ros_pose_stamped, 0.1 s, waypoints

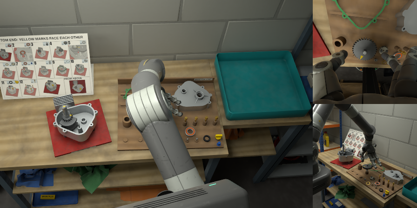R 630 36 126, 0 -2 -100, -12 -99 2, 100, tips 0 -63 176, 30 123 159, 0 61 178, -30 122 159. Base. Camera -160 240 1441, 52 -15 -84, -21 -98 4
pose: {position: {x: 0.6301, y: 0.0357, z: 0.1262}, orientation: {x: 0.998, y: -0.059, z: -0.002, w: 0.008}}
gripper: {position: 0.1003}
thumb: {thumb_x: 0.0000, thumb_y: -0.0631, thumb_z: 0.1756}
index: {index_x: 0.0303, index_y: 0.1228, index_z: 0.1588}
middle: {middle_x: 0.0000, middle_y: 0.0606, middle_z: 0.1782}
ring: {ring_x: -0.0303, ring_y: 0.1222, ring_z: 0.1593}
base: {forward: 0.0000, left: 0.0000, turn_left: 0.000}

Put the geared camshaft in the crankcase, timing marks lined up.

pose: {position: {x: 0.6304, y: 0.0348, z: 0.1041}, orientation: {x: 0.999, y: -0.054, z: 0.000, w: 0.008}}
gripper: {position: 0.0997}
thumb: {thumb_x: 0.0000, thumb_y: -0.0625, thumb_z: 0.1762}
index: {index_x: 0.0303, index_y: 0.1253, index_z: 0.1563}
middle: {middle_x: 0.0000, middle_y: 0.0603, middle_z: 0.1781}
ring: {ring_x: -0.0303, ring_y: 0.1249, ring_z: 0.1567}
